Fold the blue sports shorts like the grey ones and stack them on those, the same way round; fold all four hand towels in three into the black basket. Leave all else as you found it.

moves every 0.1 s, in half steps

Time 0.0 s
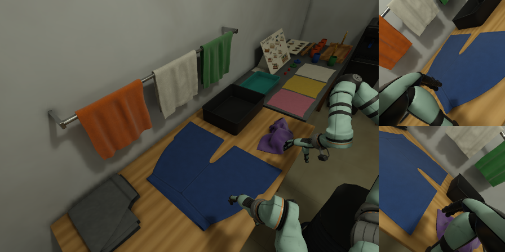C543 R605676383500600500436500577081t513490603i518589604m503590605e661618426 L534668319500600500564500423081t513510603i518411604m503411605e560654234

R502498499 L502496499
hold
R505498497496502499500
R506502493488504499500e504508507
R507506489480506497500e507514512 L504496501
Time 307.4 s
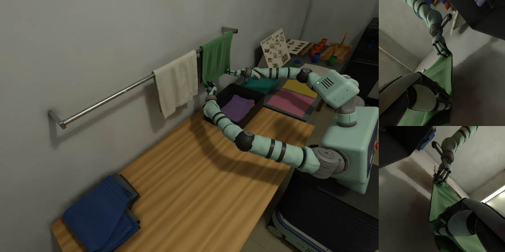C543 R552652545413491548458464417002t512537605i519551606m503552607e669657517 L513653503444491582421536450001t512464605i519449607m503451607e550656389

R504496499t505535481i498476489m501486492 Lt502482493i499513495m501507496
Rm501487493 Lt504471486i498521491m501511494
Lt505466482i498525489m501514493
hold
hold
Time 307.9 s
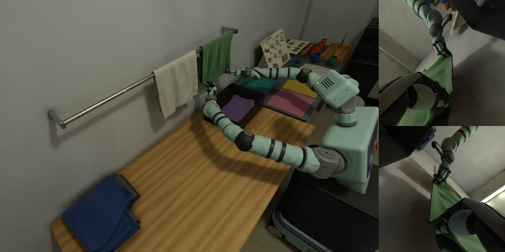C543 R552652545413491548458464417000t512539605i517551606m504551606e669657517 L513653503444491582421536450000t513459604i519450606m504451606e550656389

hold
hold
hold
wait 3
R507494496495504503500 L506494493503498495500
R511492490490506506500 L511490488506494491500
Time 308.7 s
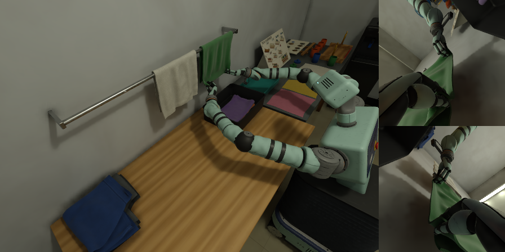C543 R552652545414491550457461418000t512539605i517551606m504551606e669657518 L513653503443491581423539450000t512459604i518450606m504451606e550657388

R517488484485508509500 L519486484510492486500
R520482480481510512500 L523482481513490481500
R522480477476512512500 L526478480516488479500
R525478475476512514500 L529474476518488478500e492540483
R525474473475510516500t506532482 L529472476519490476500e495530486
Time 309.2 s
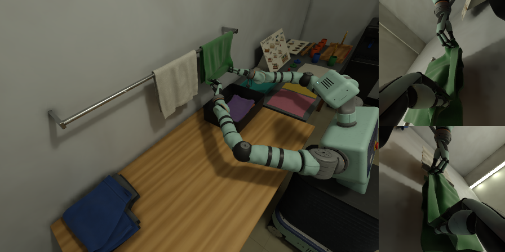C543 R557648540420493559455441433000t511539605i517551606m504551606e676666521 L520648498434493575437559449000t512459604i518451606m504451606e547665381

R528470472475508516500 L529470476517492475500
R530468473473508516500 L529468474517492475500
R529464474473508516500 L530464473519492476500
R527464476475506516500 L527464474519492474500
R527462476473506516500 L525464475519494474500
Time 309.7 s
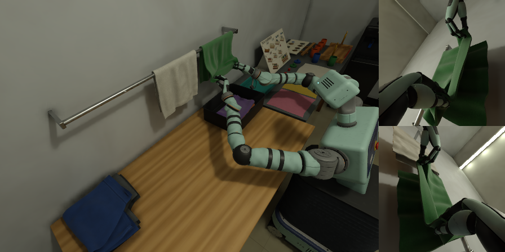C543 R564639533424498565462421452000t511539605i517550606m504551606e680668522 L527639492428498570456579457000t512459604i518451606m504451606e546666378

R529460476471506515500 L525462475519494474500
R529458476472504513500e500492500 L525458473517496473500
R528456478473500510500e502484500 L523454473511500472500
R528452478471496507500e506480500 L523452473509504471500
R528448478469494507500 L523450473509506471500
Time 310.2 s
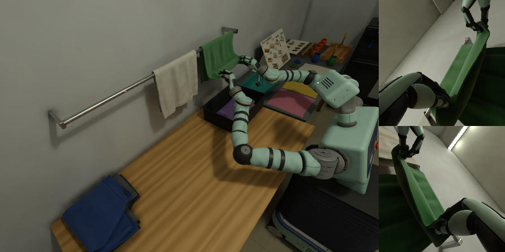C543 R570629526423509563470408476000t511539604i517549606m504551606e681664522 L534628486430509571479592468000t512460604i518452606m504450607e546663376

R528446480470494505500 L523446473507506471500
R528444480470494505500 L521446474507506471500e502472499
R529442483470494505500 L521442474507504471500e503468497
R530442481470494505500 L523442473508504469500e504470499
R530440479470496505500 L524440471508506469500
